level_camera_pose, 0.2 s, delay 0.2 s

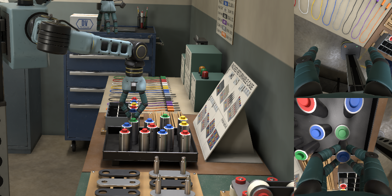R -34 480 1608, 0 100 0, -100 0 -2, 11, tips 19 -12 131, 19 15 130, -19 14 131, -19 -14 131. L -180 266 2234, 0 100 0, 44 0 -90, 112, tips 19 66 131, 19 -66 131, -19 -66 131, -19 66 131. Base. Camera 603, 1 26 97, 100 -3 0
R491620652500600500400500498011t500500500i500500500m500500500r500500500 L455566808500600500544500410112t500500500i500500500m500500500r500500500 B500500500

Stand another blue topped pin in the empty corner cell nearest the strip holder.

R491608673500600500400500498000t499511495i500483493m500480491r500518492 L455566809500600500544500410112
